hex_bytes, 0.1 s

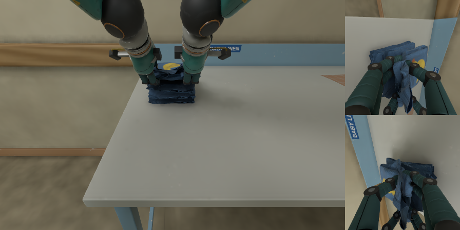R 53 167 467, 2 70 72, 0 72 -70, 4, tips 0 -13 146, 12 7 148, -12 9 148. L -56 171 471, 11 70 71, 10 -72 69, 3, tips 0 12 146, 12 -8 148, -12 -8 148. Base. Head 0 34. Camera 1056, 0 56 83, 100 0 0

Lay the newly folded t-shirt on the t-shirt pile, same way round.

8007F57FB800800800E9580078D80B80087880D80087680D7FB81D80A800800800E8D80087F80B80078880D80078980D800800800800800
